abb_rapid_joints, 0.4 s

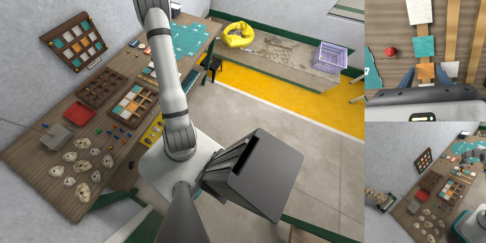R joints 37 45 89 0 46 -48, 541 -359 852, 0 0 -100, -19 98 0, 56. Torso joints 477. Base. Camera -38 104 1486, 26 -32 -91, -77 -63 0
MoveAbsJ [36.9,44.7,89.3,0.3,46.1,-48.1], vmax, fine, tool0;
g_MoveTo 56.2;
Set_torso [477.3];
Set_base [0.0,0.0,0.0];

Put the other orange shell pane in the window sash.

MoveAbsJ [36.9,45.8,89.4,0.3,44.9,-48.8], vmax, fine, tool0;
Set_base [-0.2,0.0,0.0];
